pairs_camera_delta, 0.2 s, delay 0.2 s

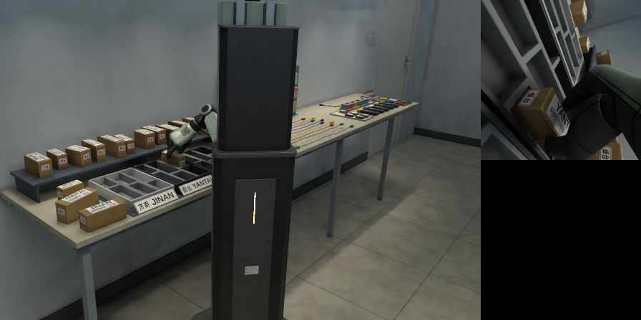R -317 -25 2026, -47 64 61, -64 22 -73, 25, tips 20 26 149, 20 85 150, 8 54 76, -14 52 67. Base. Camera 666, 3 -94 -34

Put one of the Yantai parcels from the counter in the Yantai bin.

position x=-1 y=-7 z=-3 rotation rx=-0.1 ry=+0.0 rz=-0.1 grip=+3 thumb thumb_x=+0 thumb_y=-3 thumb_z=+0 index index_x=+0 index_y=+2 index_z=+0 middle middle_x=+0 middle_y=+0 middle_z=+0 ring ring_x=+0 ring_y=+0 ring_z=+0 | base forward=+0 left=+0 turn_left=+0.0
